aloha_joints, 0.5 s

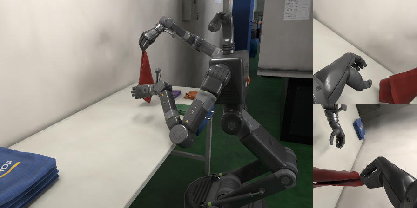R joints 112 32 -69 86 95 -67 -37, 571 -56 1191, 59 3 -81, 8 99 9, 0, tips 16 39 124, 22 52 126, 5 50 125, -13 47 121, -27 49 110. L joints 26 35 -24 132 12 -62 109, 516 124 972, 54 -77 -34, -82 -58 0, 46, tips 15 -16 124, 21 -77 125, 4 -78 125, -13 -78 122, -28 -80 109. Torso joints 229. Base. Camera -205 1444 1405, 40 -85 -33, -91 -41 -3
[0.460, 0.604, -0.414, 2.310, 0.214, -1.087, 1.910, 0.48, 0.015, -0.016, 0.124, 0.021, -0.077, 0.125, 0.004, -0.078, 0.125, -0.013, -0.078, 0.122, -0.028, -0.080, 0.109, 1.962, 0.561, -1.204, 1.500, 1.655, -1.168, -0.644, 0.00, 0.016, 0.039, 0.124, 0.022, 0.052, 0.126, 0.005, 0.050, 0.125, -0.013, 0.047, 0.121, -0.027, 0.049, 0.110, 0.229, 0.000, 0.000, 0.000]

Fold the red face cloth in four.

[0.460, 0.604, -0.414, 2.311, 0.214, -1.088, 1.910, 0.47, 0.015, -0.017, 0.124, 0.021, -0.076, 0.125, 0.004, -0.077, 0.125, -0.013, -0.078, 0.122, -0.028, -0.079, 0.109, 1.924, 0.618, -1.179, 1.555, 1.699, -1.091, -0.733, 0.00, 0.021, 0.079, 0.101, 0.018, 0.027, 0.113, 0.005, 0.040, 0.119, -0.013, 0.047, 0.121, -0.027, 0.049, 0.110, 0.229, 0.000, 0.000, 0.000]
